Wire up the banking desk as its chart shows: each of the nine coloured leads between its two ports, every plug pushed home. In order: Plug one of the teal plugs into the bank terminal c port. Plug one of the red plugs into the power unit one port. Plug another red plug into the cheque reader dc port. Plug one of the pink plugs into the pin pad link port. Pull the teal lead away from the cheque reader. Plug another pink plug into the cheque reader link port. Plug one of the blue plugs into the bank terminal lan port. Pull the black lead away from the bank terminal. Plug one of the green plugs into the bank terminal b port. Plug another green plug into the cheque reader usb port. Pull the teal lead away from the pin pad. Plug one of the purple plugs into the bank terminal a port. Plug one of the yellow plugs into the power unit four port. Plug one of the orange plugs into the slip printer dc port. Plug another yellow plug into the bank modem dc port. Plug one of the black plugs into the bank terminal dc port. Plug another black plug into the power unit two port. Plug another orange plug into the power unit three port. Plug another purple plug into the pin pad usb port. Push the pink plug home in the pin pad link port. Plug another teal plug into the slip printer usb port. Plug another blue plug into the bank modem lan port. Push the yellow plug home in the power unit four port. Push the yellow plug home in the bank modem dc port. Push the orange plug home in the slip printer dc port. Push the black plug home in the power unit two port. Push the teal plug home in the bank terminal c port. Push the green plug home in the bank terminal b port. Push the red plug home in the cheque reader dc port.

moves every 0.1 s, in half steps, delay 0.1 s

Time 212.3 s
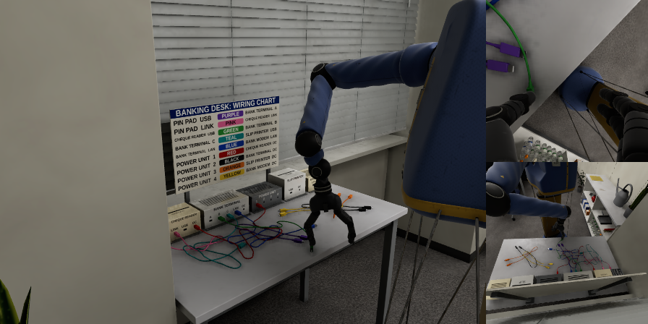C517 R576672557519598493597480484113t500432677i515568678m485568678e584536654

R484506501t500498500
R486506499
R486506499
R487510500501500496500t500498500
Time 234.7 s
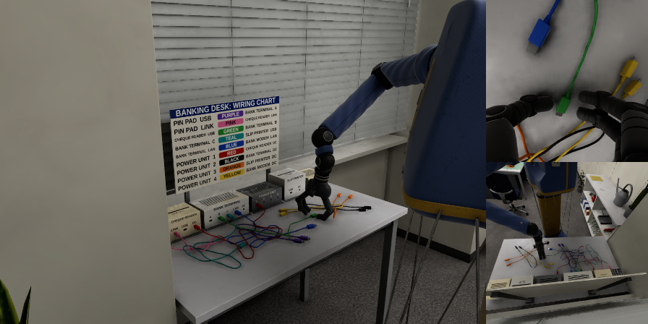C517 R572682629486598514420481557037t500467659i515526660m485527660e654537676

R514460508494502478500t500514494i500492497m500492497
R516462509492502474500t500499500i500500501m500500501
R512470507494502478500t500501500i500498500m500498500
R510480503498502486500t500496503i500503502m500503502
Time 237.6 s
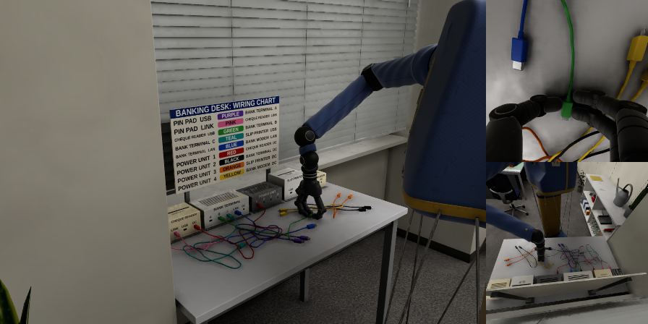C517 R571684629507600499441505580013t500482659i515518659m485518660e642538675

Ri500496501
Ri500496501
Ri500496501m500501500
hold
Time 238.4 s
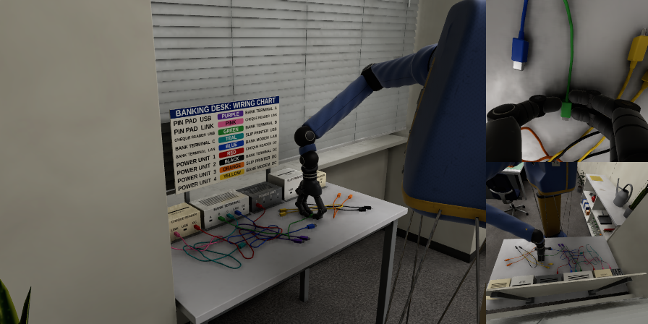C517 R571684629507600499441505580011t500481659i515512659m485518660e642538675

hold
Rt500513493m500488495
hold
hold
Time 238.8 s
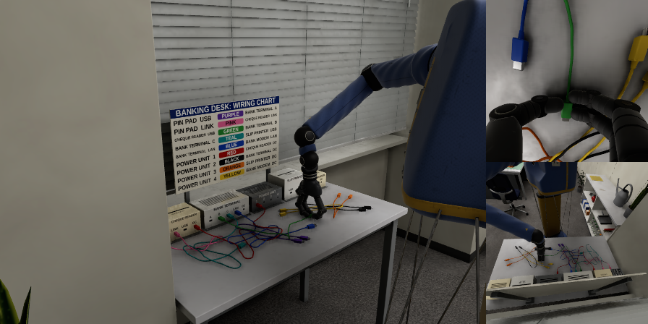C517 R571685629508600499441505580008t500483657i515511658m485517659e642538675

R502490497i500490496
R501478498
R500458500
R502440504e518470506
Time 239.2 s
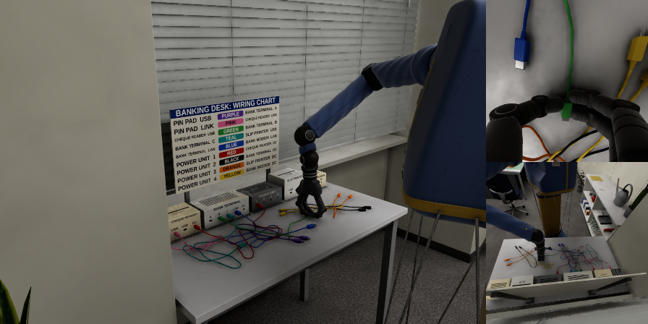C517 R571683629508600499441505580008t500483658i515511659m485517660e643537675

R507428520500496500500t500514492i500489495m500487494e532464507
R508424536500492500500e544460508
R500422543501488498500e534464505
R482418544501480498500e515460504
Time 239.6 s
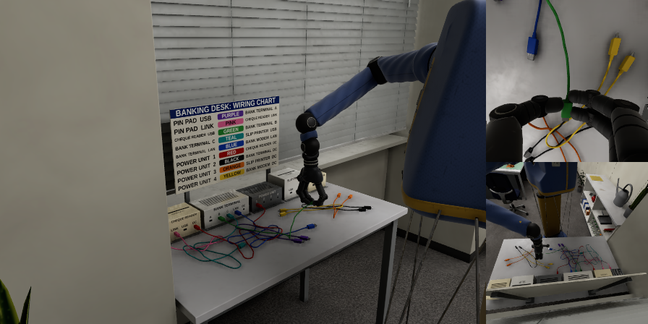C517 R572669633507600499438505579008t500483658i515511659m485516660e650530677

R456414539501468498500
R430410533503458500500
R413412522503450500500
R404424511503446500500e428462493
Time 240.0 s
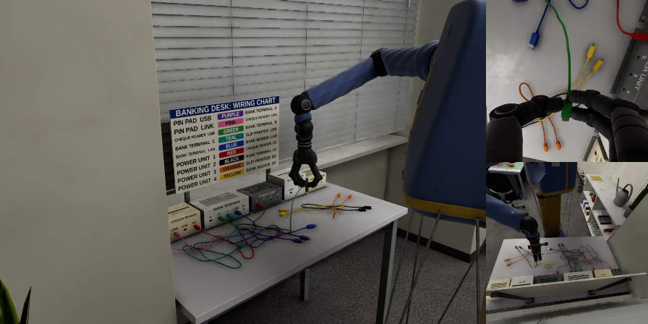C517 R563651643506600502422504563007t500483658i515511659m485516660e649521677

R394444495502444501500e408468486
R388464479503442502500e399474482
R388488459503444502500e385468474
R388504449503446502500e380474467
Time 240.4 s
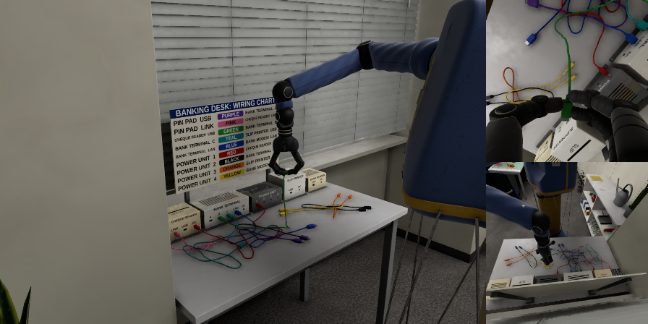C517 R541639643504600505403503526007t500483658i515511659m485516660e631514675

R392518441500450503500e389494465
R398524436500452503500e396512462
R400526433500456503500e398520459
R401526429499460504500e405528457
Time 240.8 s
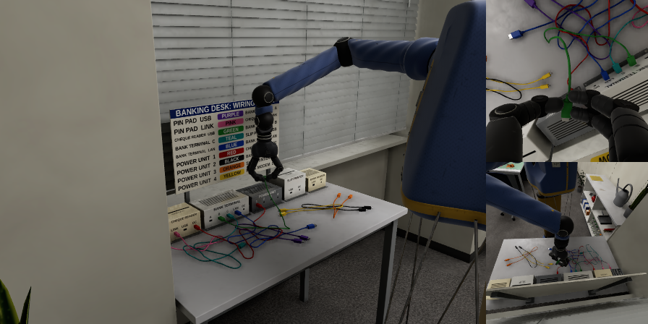C517 R517643631502600506401502488007t500483658i515511659m485516660e605511667

R406532425499464504500e411538456
R407530423499466504500e413534453
R407526421499470504500e409524445
R414534418500472503500e411532439
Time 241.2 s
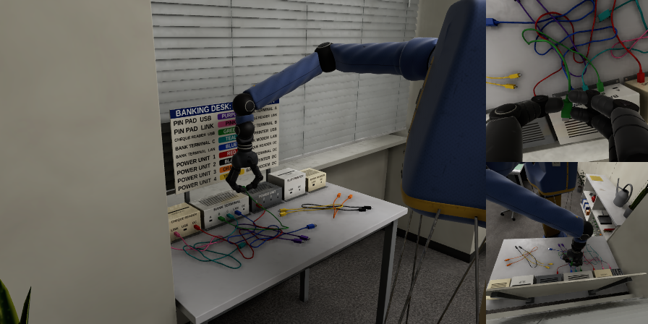C517 R495649616498600505408501461007t500483658i515511659m485516660e584516656

R411528419500474503500
R412530417500476503500
R413532415500478503500e416530422
R418536416500480503500e421530419
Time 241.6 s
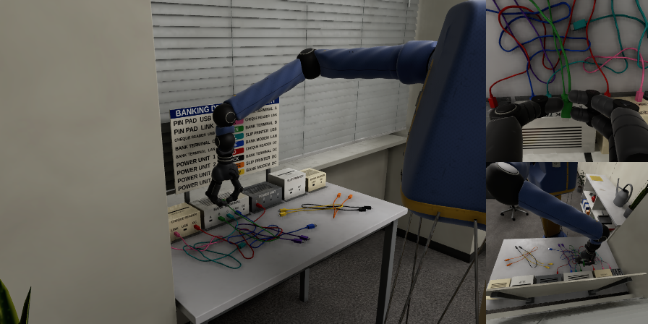C517 R476656599497600505418500443007t500483658i515511659m485516660e565522641

R425540419500484503500e428538419
R435542424500490503500e440538423
R449544434500496503500
R455540446
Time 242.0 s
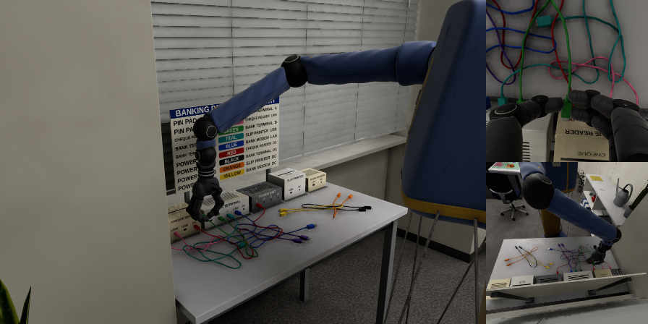C517 R460666582496600504425500434007t500483658i515511659m485516660e549528624

R463542470500500503500
R466538492
R473532512
R478526519
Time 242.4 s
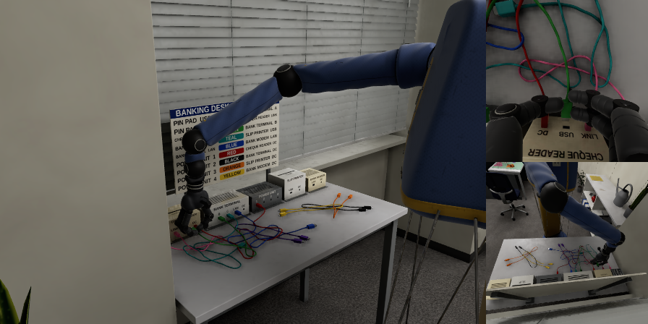C517 R450674575495600504426499433007t500483658i515511659m485516660e542536613

R484516518
R493508510
R494506508
hold
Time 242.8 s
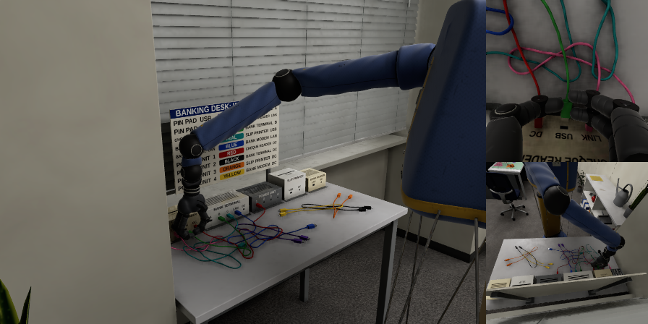C517 R447678577494600504426498433007t500483658i515511659m485516660e541539610

hold
hold
hold
R492502514496502495500
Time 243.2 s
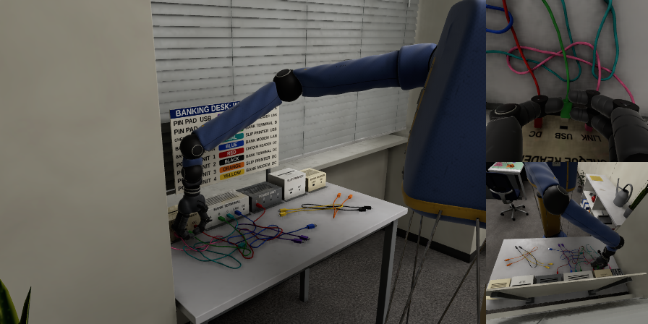C517 R447678577493600504427498432007t500483658i515511659m485516659e541539610

R487500520492502494500
R485502524492504494500
R491506516495504494500
R493506512
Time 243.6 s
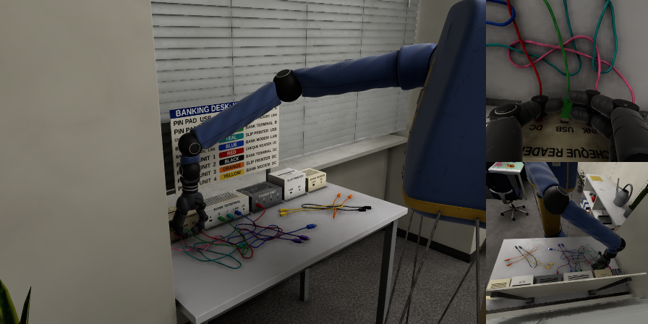C517 R445678580495600500426496433007t500483658i515511659m485516660e541540610

R494508511
R495508514
R494508515
R492508514
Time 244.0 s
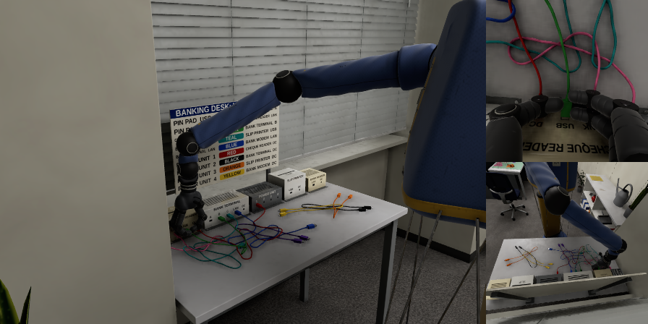C517 R444677581496600499426496433007t500483658i515511659m485516660e540540609

hold
hold
hold
R491508516503500500500e494502485
R488508519503502502500
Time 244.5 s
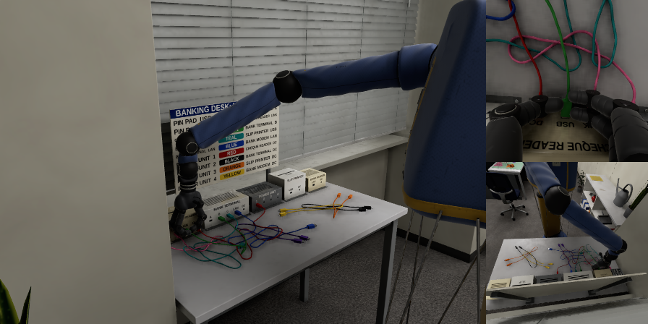C517 R444677581496600499426496433007t500483658i515511659m485516660e540541609

R487508520503502502500
R488510519503500502500
hold
R488508519
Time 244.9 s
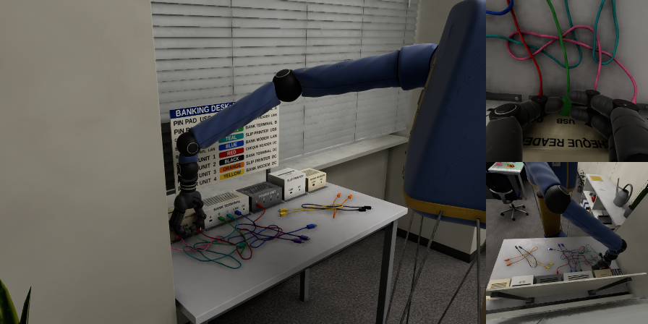C517 R443677582494600501426496433007t500483658i515510659m485515659e540540609

R488508519500502500500
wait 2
R491508516
R493506512t500510494i500495497m500492497
R494506511t500501498i500505499m500501499
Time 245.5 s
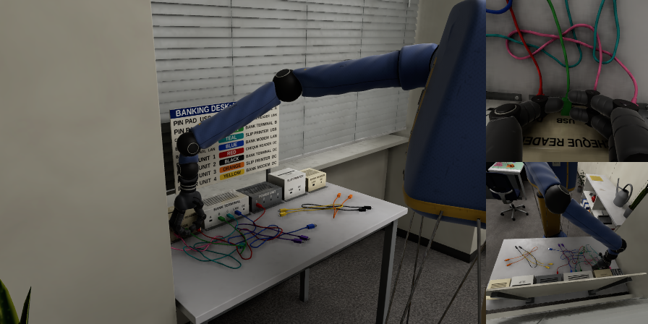C517 R443677583494600502425497433007t500483658i515510659m485515659e540540609

R496504509t500494501i500511501m500506501
Rt500492502i500513502m500508501
Rt500491502i500512502m500508501
R497496508t500492502i500505501m500509502
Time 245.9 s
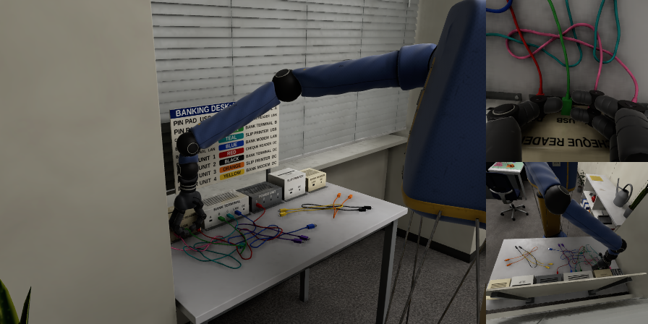C517 R442677583494600502426497433014t500481657i515519659m485516659e540539609

R501488506t500492502i500501500m500510502
R508478493m500510503
R514470478499500502500t500495502m500509503
R516474452500494500500t500499501
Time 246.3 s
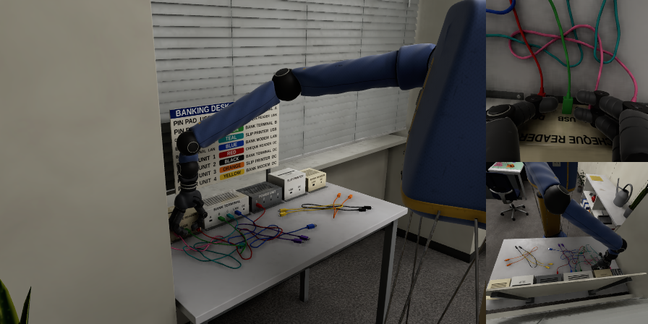C517 R443676583494600502426497433028t500473659i515524660m485524660e541538611

R515484429503488500500t500502499m500498499e485488476
R509492414506484499500t500504499m500495499
R506496412506484499500
R505500419504484501500
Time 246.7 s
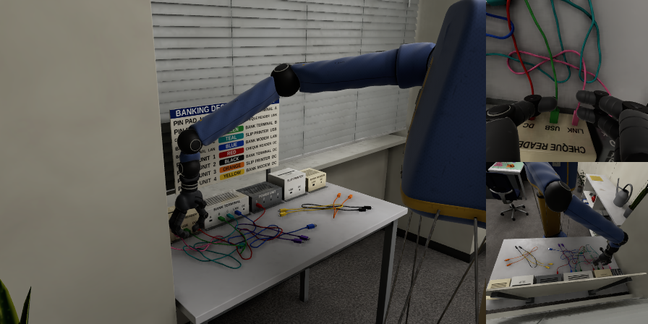C517 R445672570493600504431498428029t500474659i515523660m485526661e539534608

R505500434503486500500
R504500448503488500500
R502498457502492501500
R503498470502494501500e490502480
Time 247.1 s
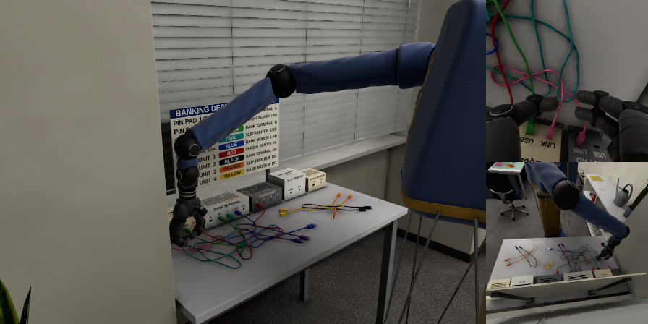C517 R446673555493600506439500421025t500475659i515523660m485523661e535534601

R503498482e489498482
R503498490e492500487
Re496504492
hold
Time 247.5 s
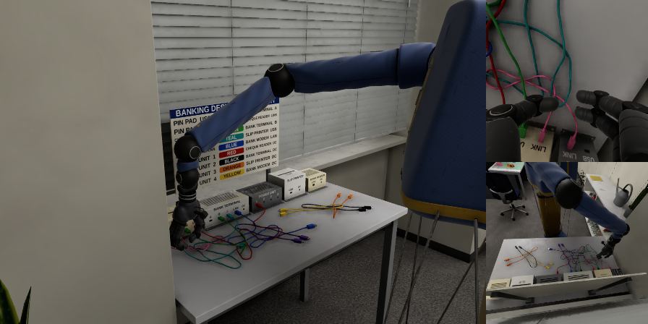C517 R447673551492599506441500419025t500475659i515523660m485523661e533533598

hold
hold
hold
R505502494500498500500t500503500i500496500m500496500
R510510490498496499500
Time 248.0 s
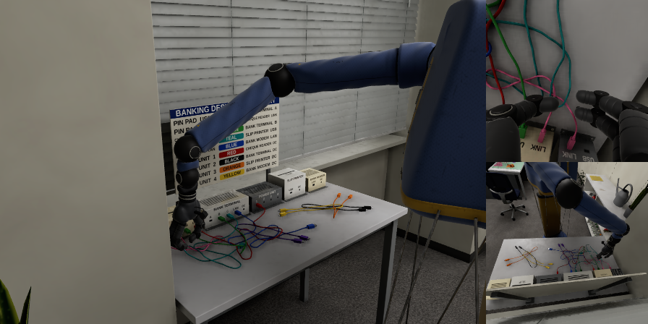C517 R446673551492600506441500419025t500475659i515523660m485523661e533533598

R516520485498492496500t500503500
R520528480496490495500t500500499m500498499
R520532480496492495500t500502498i500498499m500497498
R515530486498494496500t500499500i500499500m500499500
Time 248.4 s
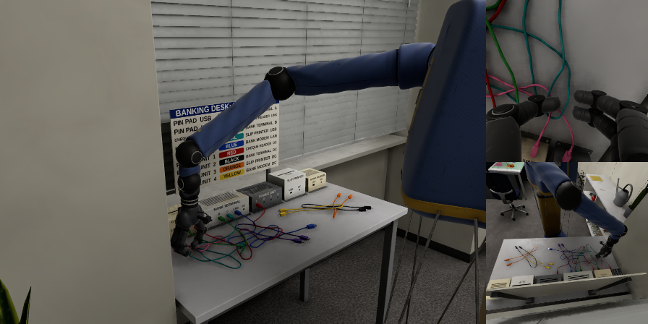C517 R450678548495600503446500416019t500478658i515520660m485519660e533536597

R509524492t500501499i500498499m500498499
R504522495t500501501i500500501m500501501
R501516498
R501510498
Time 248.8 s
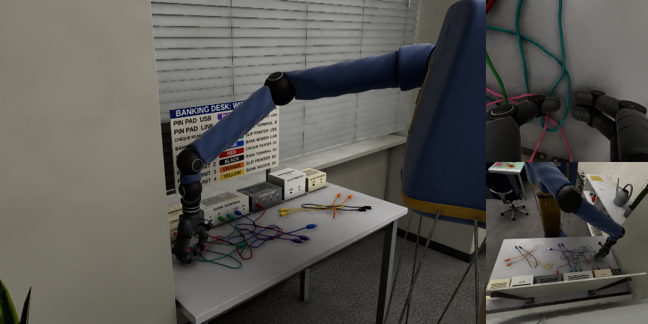C517 R451684547496600503448500415016t500479658i515518660m485518660e533540596

hold
Rt500505500i500496500m500495500
hold
Ri500496501m500495500
